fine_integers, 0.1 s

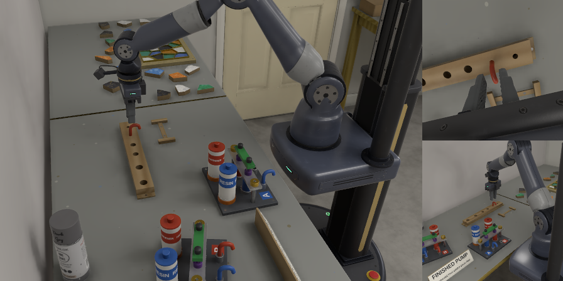R 579 -186 92, 5 0 -100, 1 -100 0, 23. Base. Camera 702 975 808, -25 -78 -57, -96 30 2
57940,-18572,9161,-31380,-84,-845,2281,0,0,0

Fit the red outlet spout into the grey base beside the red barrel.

57917,-18541,8595,-31378,-84,-835,2281,7,1,0
